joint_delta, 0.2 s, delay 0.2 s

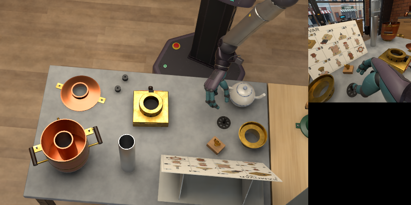R joints -55 72 -23 118 18 -51 85, 485 223 907, 35 57 -74, 86 -52 0, 36, tips 15 22 124, 23 72 125, 6 72 125, -10 40 66, -21 39 60. Torso joints 851. Base. Camera 1344 281 2571, -40 -16 -90, -44 90 3

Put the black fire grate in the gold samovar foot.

R492530509458517508489501t500500500i500500500m500500500l500500500 B500500500
